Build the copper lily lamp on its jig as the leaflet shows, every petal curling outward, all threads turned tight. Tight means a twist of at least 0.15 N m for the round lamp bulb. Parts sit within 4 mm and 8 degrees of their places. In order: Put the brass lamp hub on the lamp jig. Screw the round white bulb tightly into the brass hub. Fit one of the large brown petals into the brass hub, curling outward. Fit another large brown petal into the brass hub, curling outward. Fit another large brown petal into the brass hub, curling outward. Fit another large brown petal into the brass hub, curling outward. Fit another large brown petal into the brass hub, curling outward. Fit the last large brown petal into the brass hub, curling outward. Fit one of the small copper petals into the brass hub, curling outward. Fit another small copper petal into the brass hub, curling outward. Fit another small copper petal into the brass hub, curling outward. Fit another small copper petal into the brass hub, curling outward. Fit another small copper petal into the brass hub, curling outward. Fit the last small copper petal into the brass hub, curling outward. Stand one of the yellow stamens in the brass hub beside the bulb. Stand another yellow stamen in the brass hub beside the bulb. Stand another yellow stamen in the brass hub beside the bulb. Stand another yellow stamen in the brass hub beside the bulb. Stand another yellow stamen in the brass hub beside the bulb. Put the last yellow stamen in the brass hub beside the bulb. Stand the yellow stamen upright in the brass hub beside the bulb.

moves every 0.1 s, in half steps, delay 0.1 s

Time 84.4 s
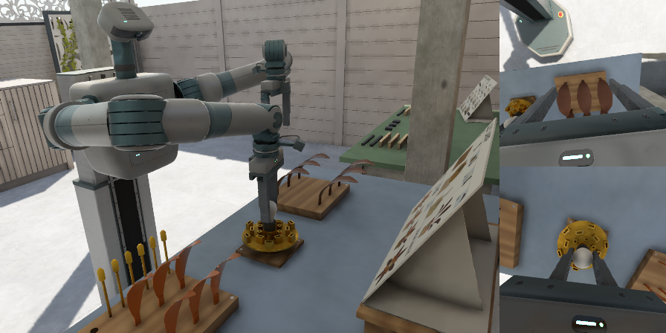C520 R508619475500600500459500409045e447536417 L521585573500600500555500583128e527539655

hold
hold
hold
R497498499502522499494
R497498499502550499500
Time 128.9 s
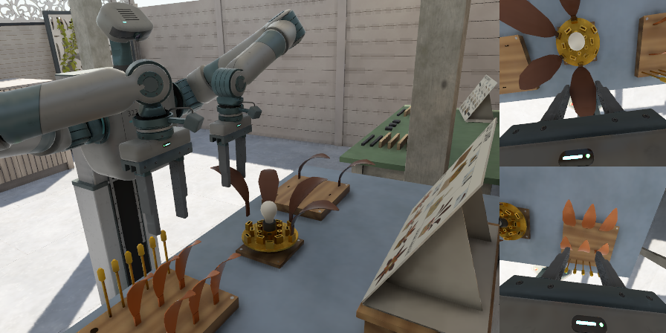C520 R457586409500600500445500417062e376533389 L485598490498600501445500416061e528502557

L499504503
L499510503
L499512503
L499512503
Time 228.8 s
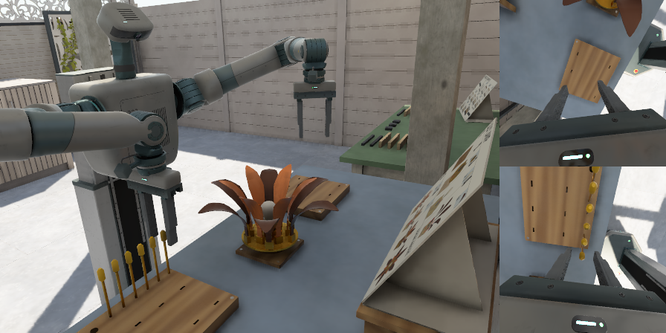C520 R443614443500600500417500556054e379532389 L550585546500600500400500507073e537522630

hold
R498500501500500500460
R498500501500500500460
R498500501500500500460
R498498501500500500484
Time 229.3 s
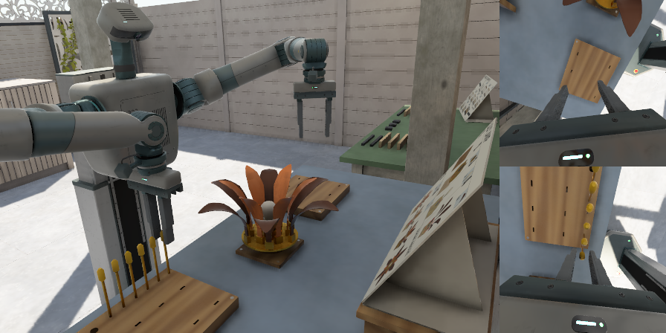C520 R443614443500600500417500556016e379532389 L550585546500600500400500507073e537522630

hold
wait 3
R498476501e498482504
R498450501e495470508
R501412502e487452510
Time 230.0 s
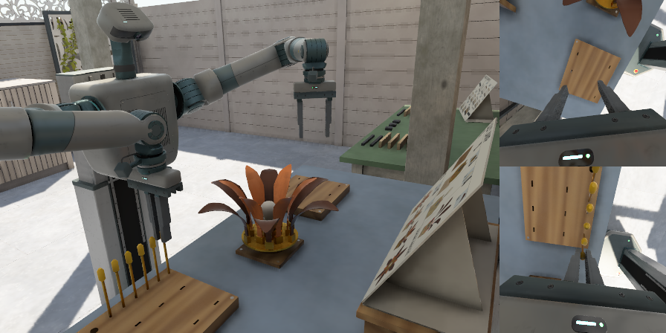C520 R443612443500600500417500556012e379531389 L550585546500600500400500507073e537522630

R505386504e490442515
R513366511e503430521
R526358519e520424525
R543360532e543418532
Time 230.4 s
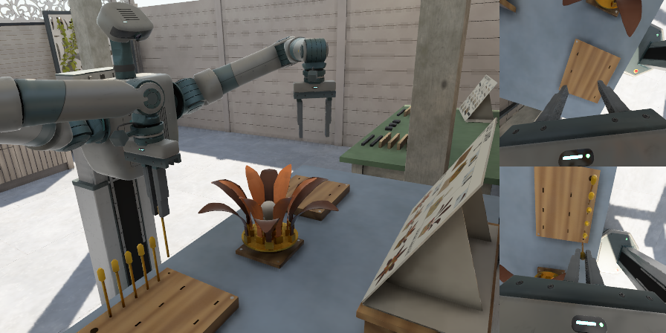C520 R445594443501600500417501556012e377522391 L550585546500600500400500507073e537522630

R558368542e563418539
R576382552e585418547
R591396562e599424552
R602414569e614432557
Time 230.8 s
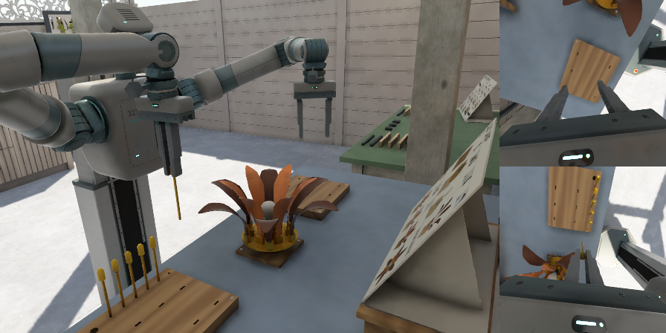C520 R455573450500600500417500556012e386509397 L550585546500600500400500507073e537522630

R611430575e621442565
R618450579e626454569
R621466581e628466572
R624492582e629482574
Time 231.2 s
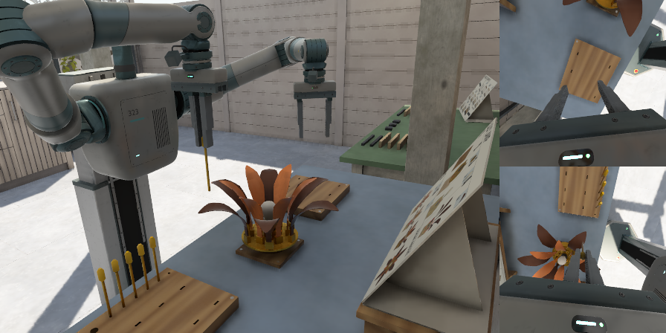C520 R474562462499600500417499556012e405498408 L550586546500600500400500507073e537522630

R620518579
R608556570
R591586557
R564612541
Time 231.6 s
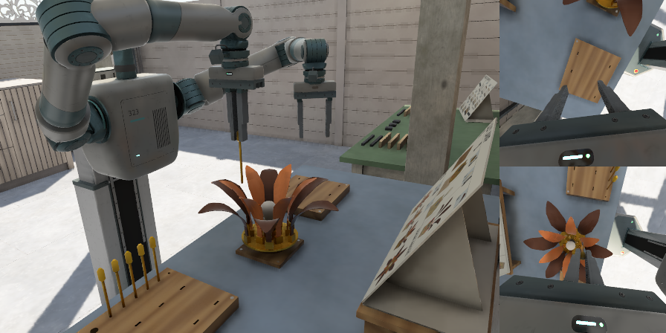C520 R493566475499600500417499556012e426496420 L550586547500600500400500507073e537522630

R542620526e563556511
R521614515
R509598506
R501574502
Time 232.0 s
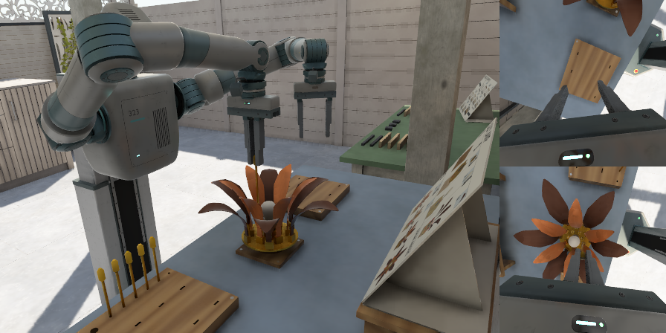C520 R501584479500600500417500556012e437504423 L550586546500600500400500507073e537522630

R498554501
R497530499
R496514500
hold
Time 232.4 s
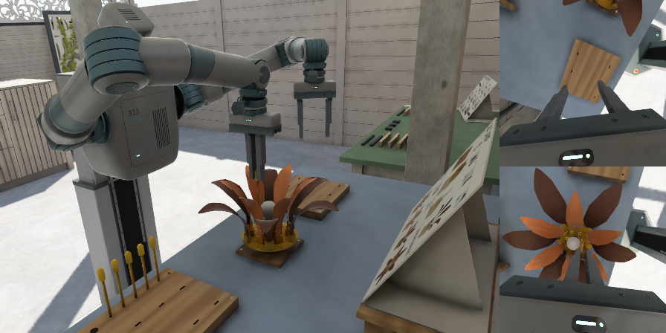C520 R501593479500600500417500556012e440509422 L550585546500600500400500507073e537522631

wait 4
R496498498
hold
hold
hold
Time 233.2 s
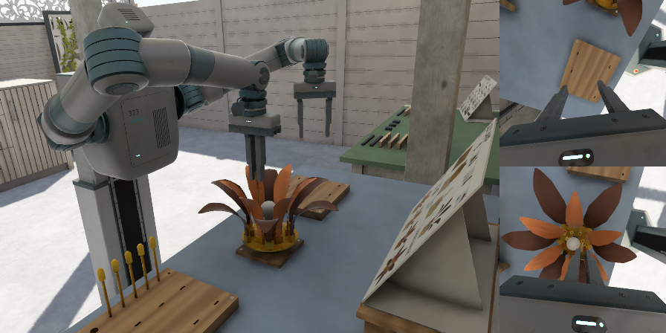C520 R501594479500600500417500556012e440510422 L550585546500600500400500507073e537522631

R497500499
R497504499
R497508499
R497510499
R497512499
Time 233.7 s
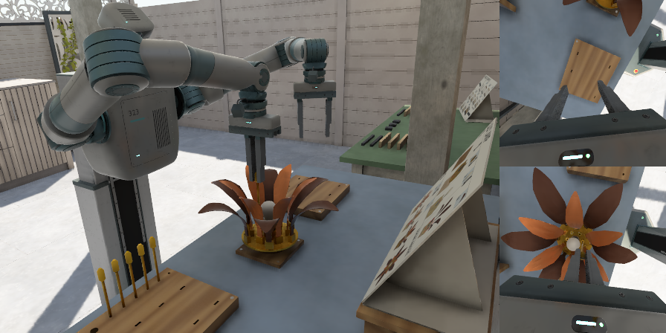C520 R501595479500600500417500556012e440510421 L550585546500600500400500507073e537522630

R497512499
R498514501
R498514501
R498514501
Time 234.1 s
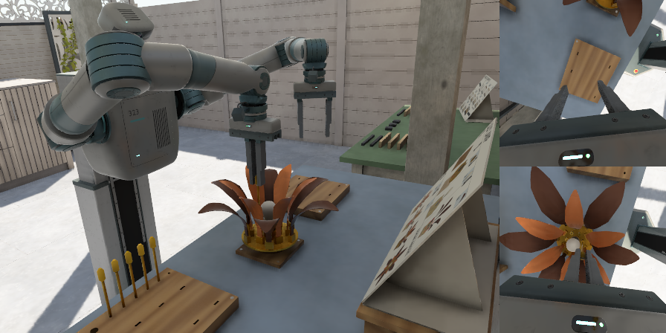C520 R501597479500600500417500556012e441511421 L550585546500600500400500507073e537522630

R497512499
R497510499
R497512499
R497512499
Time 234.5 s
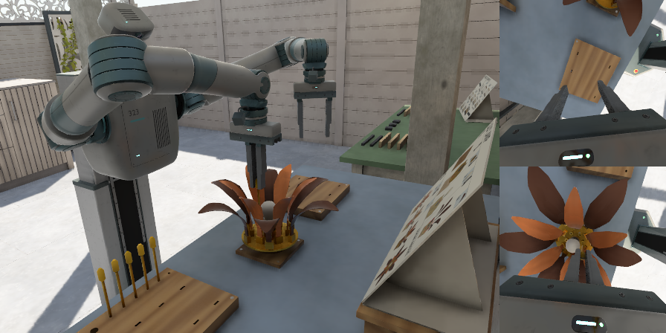C520 R501599479500600500417500556012e441513421 L550585546500600500400500507073e537522630

R497514499
R497514499
R497514499
R497512499
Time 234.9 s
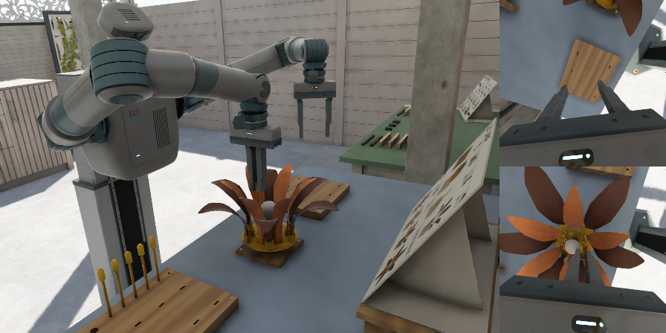C520 R501602479500600500417500556012e442514421 L550585546500600500400500507073e537522630

R497512499
R497510499
hold
R497502499
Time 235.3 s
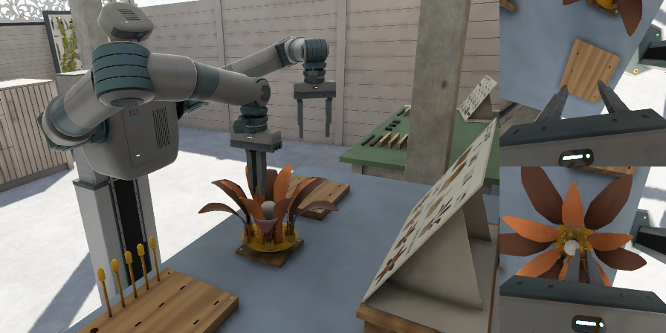C520 R501604479500600500417500556012e443515421 L550585546500600500400500507073e537522631

hold
hold
R497502499499500498514
hold
hold
